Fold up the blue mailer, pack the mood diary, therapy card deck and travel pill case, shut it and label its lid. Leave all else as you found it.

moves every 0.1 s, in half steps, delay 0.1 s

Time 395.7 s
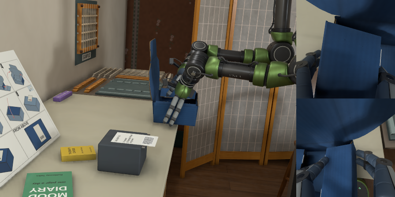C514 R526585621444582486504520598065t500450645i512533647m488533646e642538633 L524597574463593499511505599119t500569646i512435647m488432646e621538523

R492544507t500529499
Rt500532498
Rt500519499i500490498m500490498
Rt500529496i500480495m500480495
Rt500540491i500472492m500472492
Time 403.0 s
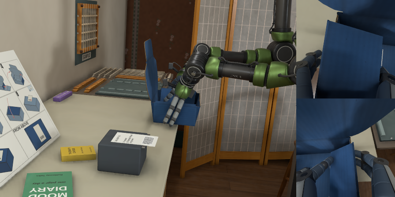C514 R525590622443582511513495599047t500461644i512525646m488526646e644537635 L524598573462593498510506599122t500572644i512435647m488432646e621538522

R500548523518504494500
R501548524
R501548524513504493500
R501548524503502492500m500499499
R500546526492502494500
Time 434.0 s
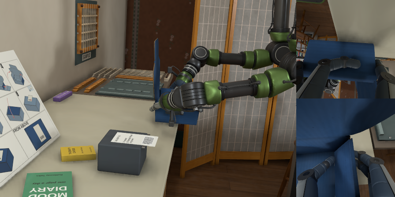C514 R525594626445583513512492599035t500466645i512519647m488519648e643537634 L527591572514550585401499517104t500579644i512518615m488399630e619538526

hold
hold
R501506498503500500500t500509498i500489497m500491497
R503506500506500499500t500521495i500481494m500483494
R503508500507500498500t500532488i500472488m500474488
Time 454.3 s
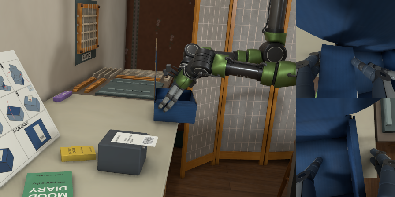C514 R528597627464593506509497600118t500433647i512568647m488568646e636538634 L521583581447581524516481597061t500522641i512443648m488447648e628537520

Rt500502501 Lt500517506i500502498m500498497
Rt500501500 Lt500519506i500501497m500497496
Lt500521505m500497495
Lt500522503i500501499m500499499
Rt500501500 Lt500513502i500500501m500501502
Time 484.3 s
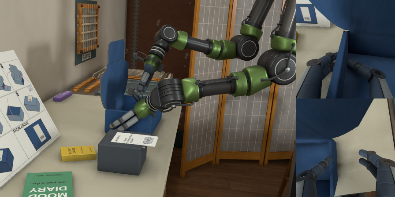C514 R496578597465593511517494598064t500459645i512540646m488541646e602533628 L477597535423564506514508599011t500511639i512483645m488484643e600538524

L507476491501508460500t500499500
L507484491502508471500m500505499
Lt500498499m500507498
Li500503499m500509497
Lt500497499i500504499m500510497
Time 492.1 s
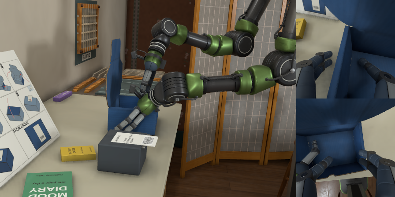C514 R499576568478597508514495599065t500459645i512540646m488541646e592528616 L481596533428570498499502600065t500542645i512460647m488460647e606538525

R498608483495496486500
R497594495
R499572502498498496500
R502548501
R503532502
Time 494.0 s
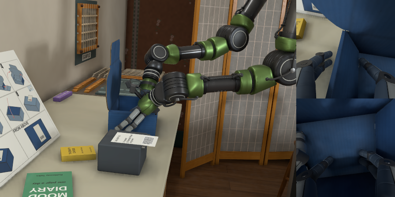C514 R498597564485599504511498599063t500460646i512540646m488540647e585524614 L481596533428570498499502600065t500542645i512460647m488460647e605538525

hold
Rt500492501
hold
L496496502501504493500i500505500
Rt500492500m500500501 L493490505502514484500
R503520502t500491500 L495482506504518475500i500505500
L501482506505514468500i500505500
R503518502 L507484508503506470500t500501500i500505500
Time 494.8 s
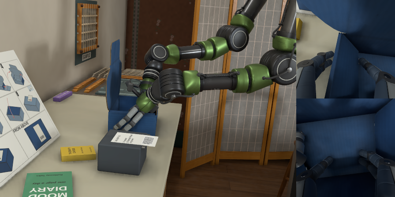C514 R498597564485599504511498599064t500459645i512540646m488540647e585524614 L481594534435576504506500600063t500542645i512464647m488460647e600537524

Rm500501501 L508490509498502473500t500501500i500505500
R503516502 L511496509494500482500t500501500i500505500
L509502505487500490500t500499500i500505500
L508506499485500496500t500493500i500506499m500505500
Rm500502501 L508510496483500499500t500478496i500516496m500516498
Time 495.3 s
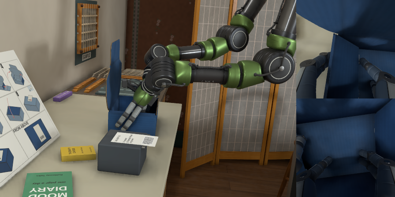C514 R498597564485599504512497599065t500458645i512540646m488540647e585524614 L483593535446584503508502600062t500543645i512468647m488460647e597537524

L506510492482500501500t500466491i500526492m500526495
L505508491484500500500t500469489i500527490m500525494
L503506492489500501500t500476491i500531489m500524493
L504506495t500484494i500534486m500521493
Rt500494501 Lt500490498i500532487m500519494
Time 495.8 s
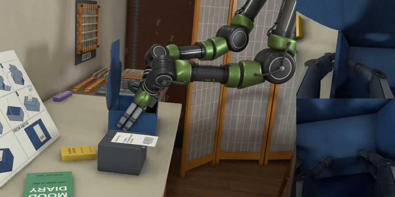C514 R498597564485599505512497599066t500458645i512540646m488541647e585524614 L483594532446584492507514599006t500507636i512484644m488485642e598537525

Lt500492499i500530487m500517494
L506504505507502498500t500490497i500530486m500517493
L505504504518502496500i500531485
L504504501527502495500t500489496i500531484m500518492
L504502501531502496500
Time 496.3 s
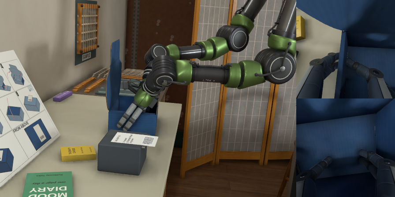C514 R498597564485599504512497599066t500458646i512540646m488541647e585524614 L483594531446584496507509599003t500508639i512488645m488488643e597537524

L504502501532502498500
L503502502532500498500
Rt500495501 L503502502530500498500
Rm500501500 L503502502528500497500
Rm500500499 L503502505522502497500
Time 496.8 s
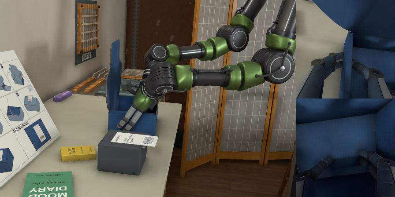C514 R498597564485599504512497599066t500458646i512540646m488541647e585524614 L483594531448584514507488599004t500510641i512490645m488488643e595536522

Rm500500499 Lt500486493i500527485m500518491
Rm500499500
hold
Rt500495500 L502502507503500500500
Rm500499501
hold
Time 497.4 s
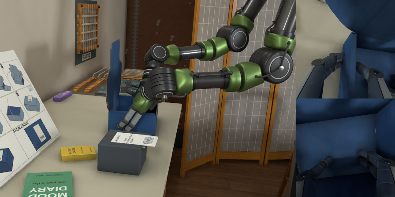C514 R498597564485599503511498599066t500458646i512540646m488541646e586524614 L483594531448583521508481598004t500511641i512491645m488488643e594536521

hold
R505500504t500486500i500509500m500509501
R503482505t500475499i500517500m500520500 Li500526485m500519490
R504454511500502500500t500464496i500525500m500532498
R502426514496508502500t500475497i500519500m500524499 L503500505
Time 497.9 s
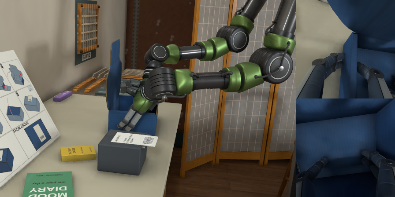C514 R498595565485599505512497599103t500436645i512555647m488558647e586525615 L483594531448583521508480598004t500512642i512492645m488490643e594536521

R501410511487520507500t500494499m500510499 Lt500483492i500523486m500516491
R496410502477532513500t500506502m500499501 Lt500480491i500526485m500519490
R480424480470540515500
R465444457468542515500
R460470438468542515500t500502501m500499500
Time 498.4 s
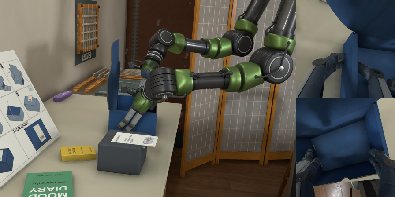C514 R496580564479598495529511595118t500431645i512566647m488567647e593528618 L484594531448583521508480598004t500513642i512493645m488491643e594536521

R461490424470538515500
R469506417477530513500
R474516416483522509500
R483524441
R492530468495506503500
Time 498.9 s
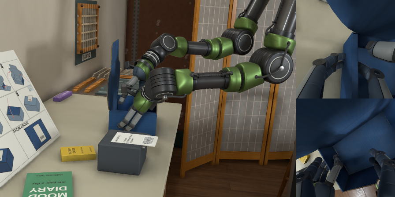C514 R488580547468594485549530582117t500432646i512566647m488566647e590525612 L484594531448583521508480598004t500513642i512493645m488491643e594536521

R499530492 L502502501496500502500
R503528500 L502502504492500504500
R503524502 L502504504488500506500
R502522501 L502504504487500507500
R502522501t500501500 L502506504487500507500
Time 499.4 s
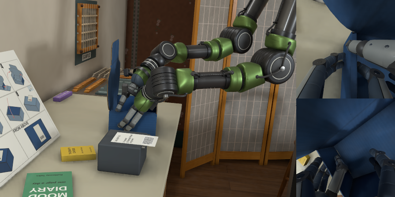C514 R487585545467593484549532581118t500431645i512566647m488566647e589525611 L484594531446582517508485599004t500513642i512493645m488492643e596537522

R503522502 L502506504488500506500
R502518504t500504501 L503506502490500503500
R502514504t500506502
Rt500508502 L502506501t500481492i500527484
Rt500509503
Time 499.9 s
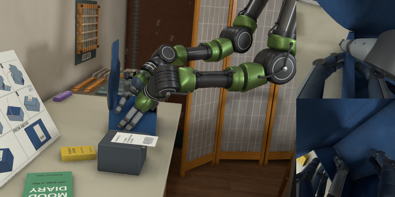C514 R487587545466593483549533581122t500427644i512566647m488566647e588524610 L484594532444582512508491599004t500512642i512493645m488492642e598537523

Rt500510503
Rt500511503
Rt500512503
Rt500513504
R502502504t500513504
R503488500t500514504
R503476500
R505468504t500513503
R503468512504500498500
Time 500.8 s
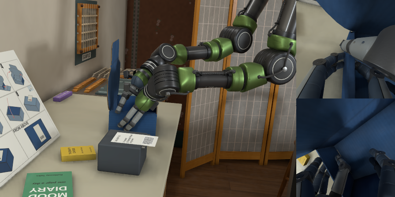C514 R487585544466593483549532581115t500434646i512566647m488566647e588524610 L484594532444582512508491599004t500513642i512493645m488492642e598537523

R503476522505498497500
R500484523507496495500t500501501
R502492517t500493499
Rt500491498
Rt500492498
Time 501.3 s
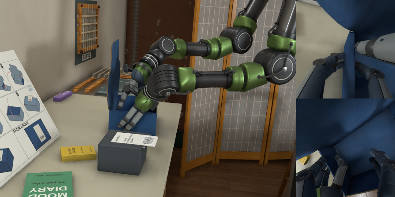C514 R487581548469594486548528583109t500439648i512566647m488566647e589525611 L484594532444582512508491599004t500513642i512493645m488492642e598537523

hold
hold
R501504498
R501510496500500503500
R501514496
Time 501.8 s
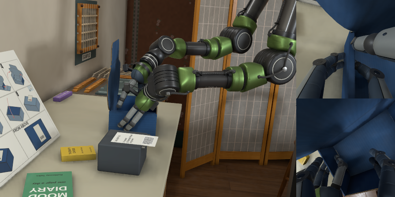C514 R487581547469594486548528583115t500434646i512566647m488566647e588525611 L484594532444582512508491599004t500513642i512493645m488492642e598537523

R501516498
R500516500
R502518501
R500520503
R502522504 Lt500481493i500527483m500518489
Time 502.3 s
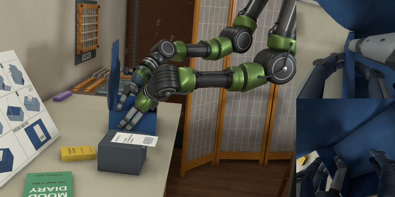C514 R487584547468593485547529583118t500431645i512566647m488566647e588525611 L484594532444582512508491599004t500513642i512493645m488492642e598537523

R502522504
R503520502
Rt500505501
hold
R503516502t500507502
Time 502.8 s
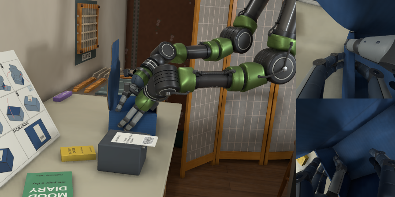C514 R487585547467593484547531583120t500429644i512566647m488566647e589525611 L484594531444582512508491599004t500513643i512493645m488492642e597537523

Rt500508503
hold
Rt500509503
R502516504t500510503 L502506501497500500500
R502518507 L503508502494500501500
R504520508t500511504 L502508504492500501500
R503522510 L502508504490500500500
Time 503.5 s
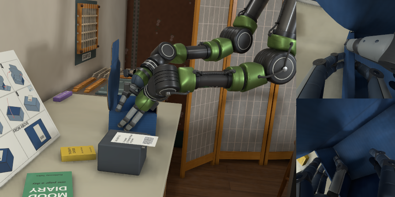C514 R487585547466593484547532582119t500430644i512566647m488566647e589525611 L484594532443582511508493599004t500513643i512493645m488492642e598537523

R504522508t500512504
Rt500513504
Rt500514504
Rt500515504 L502508501498500499500
Rt500516504
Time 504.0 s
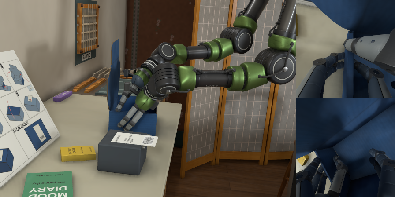C514 R487585547466592483547532582120t500429644i512566647m488566647e589525612 L484594532443582508508496600003t500513643i512493645m488492642e598537523

hold
Rt500517505
L502506501t500490496i500515492m500509495
Rt500517505 L500502500t500499500i500501500m500501500
Rt500518504 L497502500500500500500t500501500i500499500m500499500
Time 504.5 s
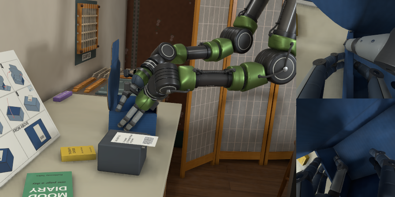C514 R487585547466592483546533582119t500430645i512566647m488566647e589525612 L484594532443582508508496600004t500513643i512492645m488492642e598537523

L497500500t500503500i500497500m500497500
Rt500518504 Lt500503500i500497500m500496500
Lt500509501i500487501m500490502
R505524509t500518504 Lt500513501i500485501m500488503
Lt500510502m500489503
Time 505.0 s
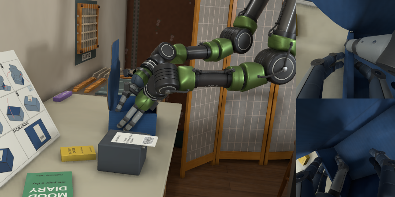C514 R487585547466592483546533582117t500432645i512566647m488566647e589525612 L483594531443582508508496600014t500518644i512488646m488488643e598537523

L502500501t500504501m500492502
hold
Lm500497501
Rt500519504 Li500499500
hold
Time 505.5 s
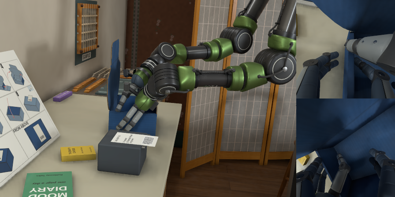C514 R487585547466592483546533582117t500432645i512566647m488566647e589525612 L483594531443582508508496600035t500527645i512475646m488475646e598537523

hold
hold
L502498501m500499500
Rt500519503
hold
hold
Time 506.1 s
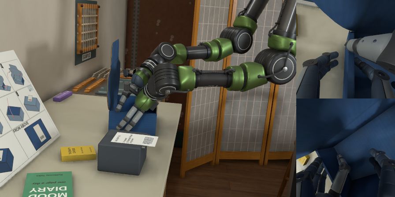C514 R487585547465592483546533582116t500433645i512566647m488566647e589525612 L483594531443582508508496600035t500527645i512474646m488474646e598537523

hold
R507522508 L519488502496498492500t500507500i500493500m500494500
R508520506t500518504 L538474500494496485500t500515500i500485500m500485500
R506518505 L554454496493494477500
R506518505t500517504 L557438492493494474500
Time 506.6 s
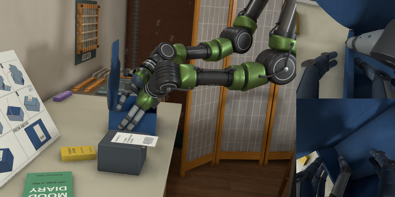C514 R487585546466592483547533582115t500434645i512566647m488566647e589525611 L487592531447585506507498600052t500535645i512466647m488466647e601537524

R506518505 L549428490490496474500
L535426484490496477500
Rt500515504 L520432478489496481500
L511446470490494484500
Rt500514503 L506470467
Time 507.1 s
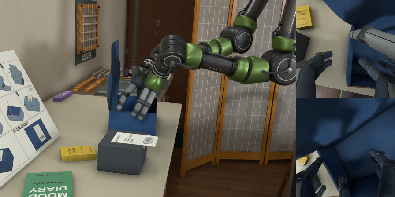C514 R487585546466592483547532582114t500435646i512566647m488566647e589525611 L495578528461592498504504600065t500541645i512460646m488460646e601537524

Rt500513503 L505492468
L502508478
L500518490
Rt500512503 L500524497
Rt500512502 L500526500
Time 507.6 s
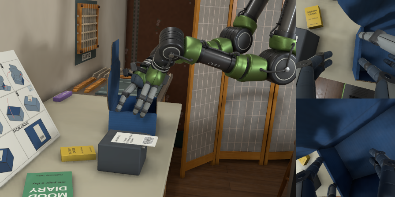C514 R487584546466592483547532582114t500435646i512566647m488566647e589525611 L496577523464593495502506600065t500541645i512460646m488460646e599537523

Rt500511502 L502524501
R506518505 L502526501
R505510504 L502526501497500498500t500501501
R505498504t500511503 L501522498
R506484505 L501510498t500502502
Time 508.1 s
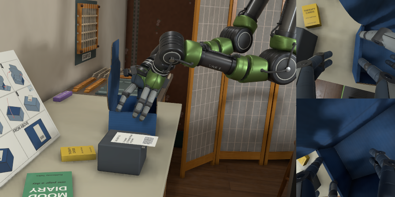C514 R487585547466593484547531582114t500434646i512566647m488566647e588524611 L496579523463593497502504600064t500540644i512460646m488460646e600537523

R509472512t500510502 L501498498t500503502
R512464530t500506501 L503480500
R511462544t500498499 L502468501
R509470540t500491498 L503468502
Rt500490498 Lt500499500
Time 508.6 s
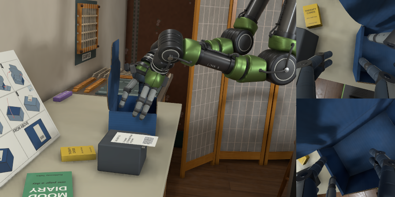C514 R488579551468594486548529583107t500442648i512566647m488566647e592527614 L496577522465593495503506600066t500543646i512460646m488460646e599537523

R505492509t500492498
Lt500499499
hold
R502500501
R499484512509492502500t500508500i500492500m500492500
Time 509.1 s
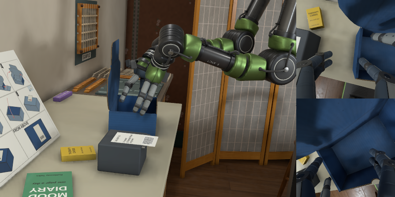C514 R489578553468594486548528583116t500433646i512566647m488566647e592528615 L496575522464593495502507600065t500542645i512460646m488460646e599537523

R495456526522478507500t500512500i500489500m500488500
R491442554534466512500t500512500i500489500m500489500
R491454582542458515500t500511500i500489500m500489500 L502498501
R492474608544454515500t500511500i500489500m500488500
R493488622546454516500t500512500i500489500m500488500
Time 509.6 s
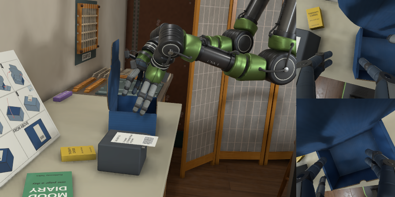C514 R488570562464593498529513595088t500447646i512552647m488553647e592528617 L496575522464593495502507600065t500542645i512460646m488460646e599537523

R495494626539460512500t500500499i500500499m500500499
R500504627527474508500t500510500i500493500m500493500
R498518626t500503500i500497500m500497500
R496536622t500505500i500495500m500495500
R495538598t500507500i500495500m500495500
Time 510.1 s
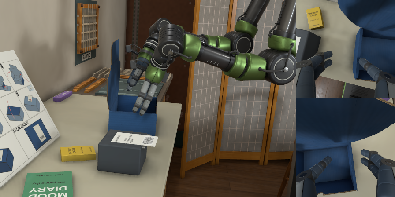C514 R487570586457590509508494599069t500458646i512544647m488543647e594530624 L496575522464593495502507600065t500542645i512460646m488460646e599537523

R499528560t500518497i500486499m500486499
Rt500499500i500499500m500499500
R502502507
R502504501 L503504500
R502512501i500503500 L501512498500500503500
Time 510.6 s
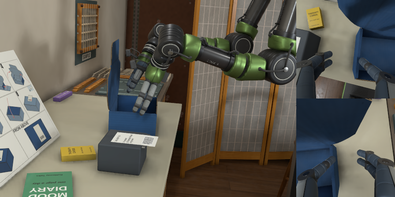C514 R486576598457590509508494599057t500463645i512538647m488537646e596531628 L496575523464593495502507600065t500542645i512460646m488460646e599537523

R502518501 L500522500
R502522501 L502524501
R506518502500502500500 L499520502500502500500
R510512503500506500500 L494512501500506500500
R518510504500510500500 L486506499500510500500
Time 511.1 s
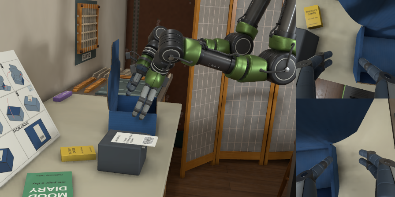C514 R486578598457590509509494599064t500459645i512540647m488540647e597531628 L496579522464593495503506600065t500542645i512460646m488460646e599537523

R523510503501514498500 L481504498500514500500
R526510503501516498500 L478504498498516499500
R526508503501514498500 L480502497497514500500t500500501
R522512502502510497500 L486502499497510500500
R514520501
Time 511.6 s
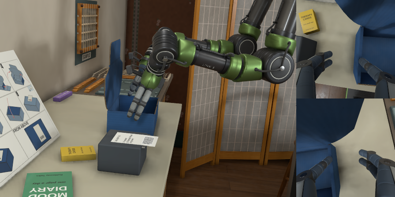C514 R489578599457590512519495598065t500458645i512541647m488540647e601533628 L492579522463593499513506599065t500542645i512460646m488460646e594536522

R509526502 L497504500
R508532503
R508534503505498497500t500500501
L497502500
R508524503 L497496500
